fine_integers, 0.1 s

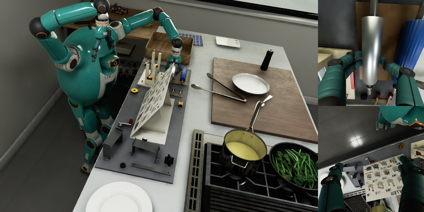R 278 -265 405, 0 0 -100, 0 100 0, 126, tips 0 -75 146, 12 74 147, -12 74 147. L 443 335 45, 0 -1 -100, 96 28 0, 34, tips 0 26 145, 12 -25 147, -12 -25 146. Base. Camera 1018 -1273 1078, -29 73 -62, 89 45 10
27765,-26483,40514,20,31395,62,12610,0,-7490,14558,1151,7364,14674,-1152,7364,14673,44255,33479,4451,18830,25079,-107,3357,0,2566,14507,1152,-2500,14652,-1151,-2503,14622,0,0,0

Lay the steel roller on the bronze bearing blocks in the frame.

27760,-26499,40510,20,31392,63,12610,0,-7487,14560,1152,7360,14675,-1151,7360,14675,44255,33479,4951,18833,25073,-100,1857,0,-266,13271,1151,-184,13808,-1152,-203,13822,-7,-3,-1
